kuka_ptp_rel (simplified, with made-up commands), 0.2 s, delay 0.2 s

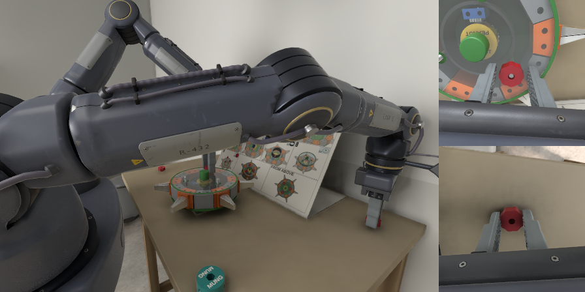R joints 13 76 23 26 -43 80 -104, 689 -292 17, 0 0 -100, -96 -26 0, 26. L joints -20 40 6 103 -29 50 40, 434 51 88, 0 0 -100, 9 100 0, 38. Torso joints 491. Base. Camera 175 -487 300, 47 85 -24, 87 -49 -2

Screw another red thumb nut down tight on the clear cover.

R: GRIP(0.4)
L: PTP_REL {A1 -4.89, A2 0.16, A3 -6.51, A4 0.03, A5 5.37, A6 -1.16, A7 21.50}
